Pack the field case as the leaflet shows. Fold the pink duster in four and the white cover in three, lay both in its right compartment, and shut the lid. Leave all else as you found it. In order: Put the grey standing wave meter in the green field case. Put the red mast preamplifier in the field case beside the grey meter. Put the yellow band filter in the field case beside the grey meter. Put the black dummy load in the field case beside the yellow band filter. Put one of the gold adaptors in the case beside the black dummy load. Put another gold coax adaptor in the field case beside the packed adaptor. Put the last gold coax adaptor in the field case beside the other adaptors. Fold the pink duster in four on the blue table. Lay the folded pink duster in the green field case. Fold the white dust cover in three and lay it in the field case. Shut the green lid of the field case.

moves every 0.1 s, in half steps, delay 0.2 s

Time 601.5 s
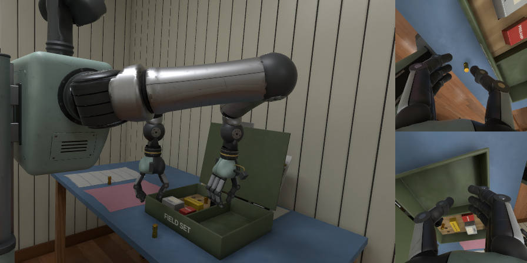C506 R528578453497600504419500441028t500476645i523522646m500522646r477522647e537483380 L466585468499600501600501506035t500527645i523475646m500474646r477473647e433481524

R510490397497486497500 L519544472
R509490408497486497500e479510414 L505540490
R507492429495490497500e483506440 L498524499
R504494449497492497500
R501498475
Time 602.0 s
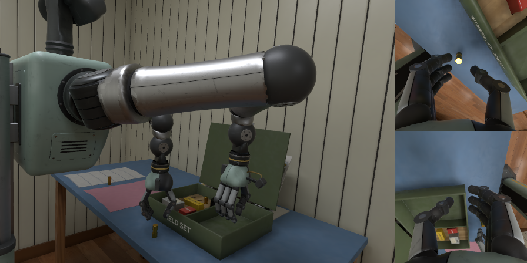C506 R532576426499600501428500431028t500476645i523522646m500522646r477522647e532485355 L472595460500600501600500499035t500527645i523475646m500474646r477474647e441488516

R500498492 L498498501
R498498501498500501500
hold
hold
R498498499
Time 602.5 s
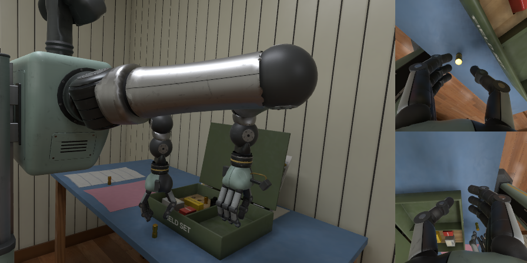C506 R532576423500600500429500429028t500476645i523522646m500522646r477522647e531486352 L472595460500600500600500499035t500527645i523475646m500474646r477474647e440488516

hold
hold
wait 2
R496498501 L496500501
R497496503 L494500502
hold
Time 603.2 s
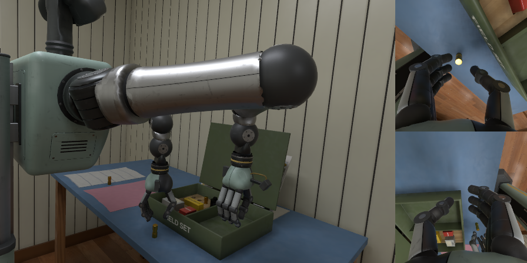C506 R532576422500600500429500429028t500476645i523522646m500522646r477522647e531486352 L472595460500600500600500499035t500527645i523475646m500474646r477474647e440488516

L496498501
hold
hold
L493512498
L489526497e506512492
L489532497
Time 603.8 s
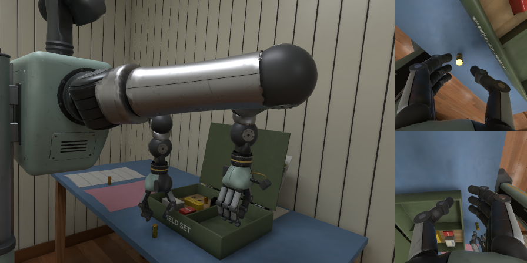C506 R532576423500600500429500429028t500476645i523522646m500522646r477522647e531486352 L471596460500600500600500499035t500527645i523475646m500474646r477474647e440489517

L495530497
L496530501
L498526501
L498516501
hold
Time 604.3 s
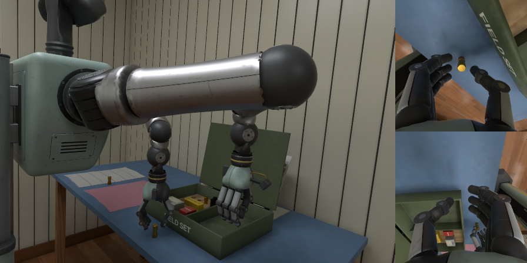C506 R532576423500600500429500429028t500476645i523522646m500522646r477522647e531487352 L470604460500600501600500499035t500527645i523475646m500474646r477474647e442494515

hold
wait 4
L497500497t500497500i500503500m500503500r500504500
L498500494498502501500t500493500i500506500m500506500r500507500
Lt500490500i500510500m500509500r500510500
Li500506500r500504500
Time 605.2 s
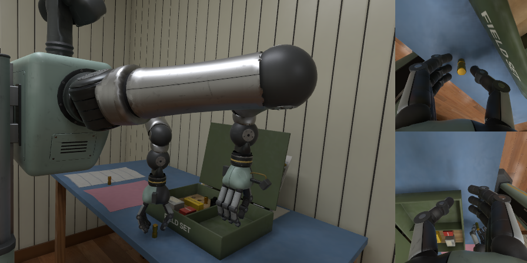C506 R532576423500600500429500429028t500476645i523522646m500522646r477522647e531487352 L470606459500600500600500499033t500526645i523476646m500475646r477475647e442495515

Lt500492498i500504499m500504499r500505499
Lt500499500i500501500m500500501r500502500
Lt500498500i500504500m500503500r500505500
Lt500498501m500504501
Lt500489496i500505498m500506498r500506498
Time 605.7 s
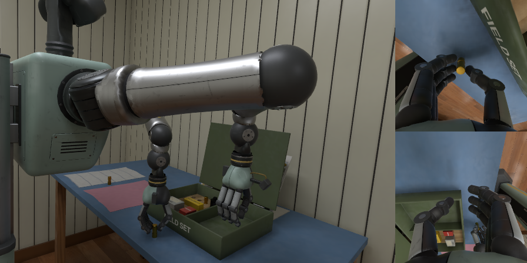C506 R532576423500600500429500429028t500476645i523522646m500522646r477522647e531487352 L470606459500600500600500498017t500517644i523483646m500482646r477483647e442495515

Lt500478489i500510496m500511495r500511495
Lt500480490r500509496
L498494501t500486494i500506498m500514495
L498474501t500494498i500501500m500517494r500501500
L498452499t500497499i500498501m500515495r500498501
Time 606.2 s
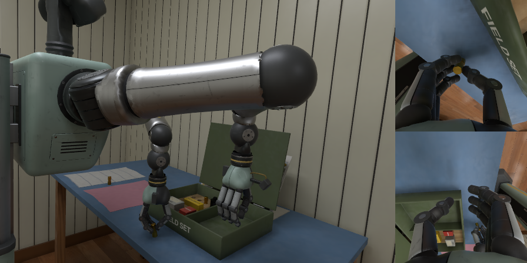C506 R532576423500600500429500429028t500476645i523522646m500522646r477522647e531487352 L470606459500600500600500498010t500508641i523494643m500480647r477494643e442494515

L496430499t500498500i500497502m500513497r500497502
L499418502t500499500i500497502m500511497r500497502
L507414519t500499500i500497501m500509497r500497501
L515422537500498500500t500499500i500497501m500508497r500497501
L529436564t500501500i500497501m500507498r500497501
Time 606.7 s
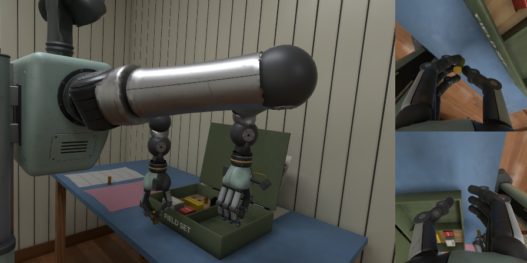C506 R532576423500600500429500429028t500476645i523522646m500522646r477522647e531487352 L471590460500600500600500498011t500511643i523492645m500482647r477492644e438483518

L542452586500496500500t500501500i500497501m500506498r500497501
L547470597m500505499e470476525
L549482604500496500500m500506498e476482519
L548494603t500496499i500501500m500506498r500500501
L548504603502496499500t500495499m500507498r500501500
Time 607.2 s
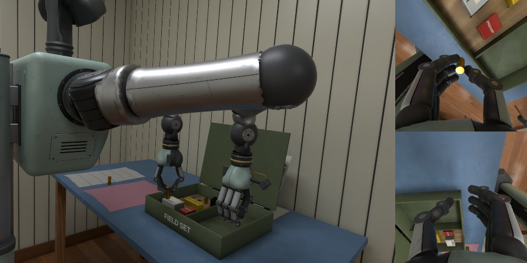C506 R532576423500600500429500429028t500476645i523522646m500522646r477522647e531486352 L481576481500600499600500501013t500514644i523488646m500484647r477489645e429474526

L549510603
L549512603502496499500m500506498
L549512603t500497499m500505498
L548512601501496498500t500498499i500499500r500499500
L546512601t500499500m500504499
